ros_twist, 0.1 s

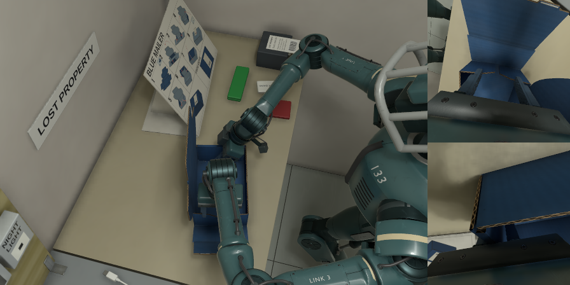R 517 -128 22, 47 8 -88, -23 97 -4, 24. L 458 93 83, 2 -1 -100, 97 22 1, 70. Base. Camera 332 637 1150, 15 -58 -80, -97 -25 0

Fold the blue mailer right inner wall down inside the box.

right_twist: {linear: {x: -0.001, y: 0.000, z: -0.030}, angular: {x: 0.00, y: 0.00, z: 0.00}}
right_gripper: {position: 0.024}
left_twist: {linear: {x: -0.005, y: 0.005, z: 0.044}, angular: {x: -0.01, y: -0.02, z: 0.10}}
left_gripper: {position: 0.070}
cmd_vel: {linear: {x: 0.000, y: 0.000}, angular: {z: 0.00}}
